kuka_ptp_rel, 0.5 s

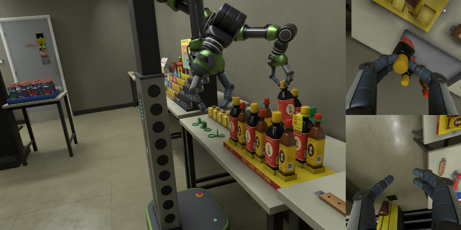R joints 97 4 114 -41 -104 -99, -40 -641 359, -3 -21 -98, 99 -17 1, 42, tips 0 -30 145, 12 29 147, -12 29 146. L joints -50 49 35 -12 -110 -19, 497 -252 294, 12 -17 -98, -35 91 -20, 20, tips 0 16 144, 12 -19 146, -12 -22 147. Torso joints 836. Base. Camera -302 -1251 536, 22 93 -29, 96 -26 -10

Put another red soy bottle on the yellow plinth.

R: PTP_REL {A1 -0.01, A2 -0.03, A3 0.06, A4 -0.01, A5 -0.02, A6 -0.01}
R: GRIP(41.8)
L: PTP_REL {A1 -6.48, A2 -10.00, A3 17.61, A4 -19.05, A5 0.43, A6 -37.53}
L: GRIP(4.7)
